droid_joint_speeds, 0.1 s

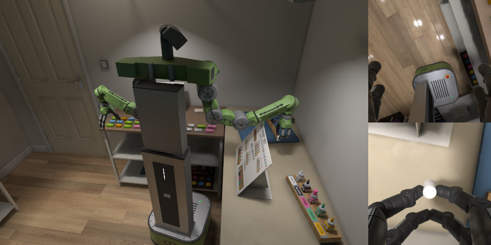R joints 68 13 45 58 113 158 23, 269 -649 165, 1 1 -100, 93 36 2, 11, tips 18 -13 146, 18 14 145, -18 5 143, -18 -5 143. L joints 91 -36 90 63 71 -160 143, 77 543 187, 0 0 -100, 96 -30 0, 126, tips 18 74 147, 18 -74 147, -18 -74 147, -18 74 147. Torso joints 731. Base. Camera -1045 -508 1061, 78 32 -54, 34 -94 -5

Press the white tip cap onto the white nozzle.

[0.56, 0.31, -0.17, -0.23, 0.19, -0.22, -0.37, 1.00, 0.000, 0.000, 0.000, 0.000, 0.000, 0.000, 0.000, 0.000, 0.000, 0.000, 0.000, 0.000, 0.00, 0.00, 0.00, 0.00, 0.00, 0.00, 0.00, 0.00, 0.000, 0.000, 0.000, 0.000, 0.000, 0.000, 0.000, 0.000, 0.000, 0.000, 0.000, 0.000, 0.000, 0.000, 0.000, 0.00]
